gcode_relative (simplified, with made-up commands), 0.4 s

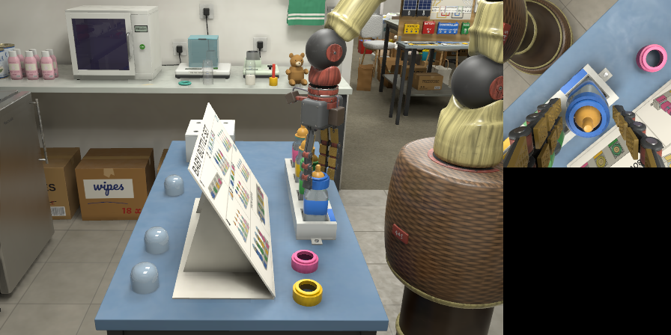R 437 -18 143, 0 0 -100, 87 50 0, 67. Base. Camera 924 867 578, -32 -86 -39, -94 35 1

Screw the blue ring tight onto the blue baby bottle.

G91 G1 X0.1 Y-0.1 Z0.1 A-0.2 B0.2 C27.7 S42.5
